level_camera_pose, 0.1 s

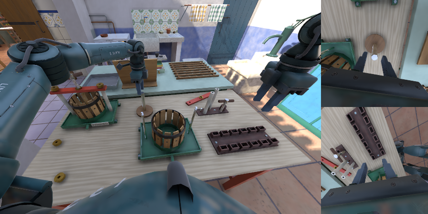R 349 239 279, 1 100 0, -13 0 -99, 44. L -110 336 500, -2 100 -1, 13 2 99, 42. Base. Head 7 43. Camera 509, 0 68 73, 100 0 0
R587560320501600500487500401044 L472584375498600499513502599042 B500500500 E500500

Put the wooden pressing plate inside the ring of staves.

L474589375
